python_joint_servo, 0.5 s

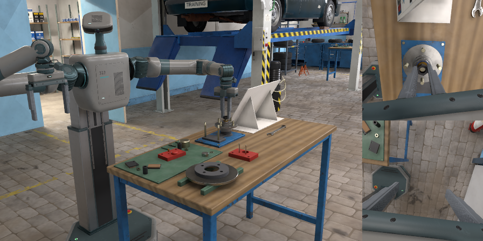R joints 47 89 -13 134 -66 114 -130, 325 -455 297, 0 0 -100, 0 -100 0, 128. L joints 74 73 -74 107 86 -92 134, 523 483 117, 0 0 -100, 98 18 0, 26. Torso joints 740. Base. Camera 1609 -1095 621, -65 71 -27, 75 67 -3
right.servo_j([0.812, 1.550, -0.233, 2.341, -1.154, 1.984, -2.272])
right.gripper.move(0.128)
left.servo_j([1.295, 1.277, -1.284, 1.872, 1.497, -1.611, 2.331])
left.gripper.move(0.026)
torso.move(0.740)
base.move(0.000, 0.000, 0.000)

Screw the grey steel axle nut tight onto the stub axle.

right.servo_j([0.813, 1.548, -0.233, 2.340, -1.154, 1.986, -2.271])
left.servo_j([1.284, 1.274, -1.288, 1.870, 1.490, -1.600, 2.298])
left.gripper.move(0.017)
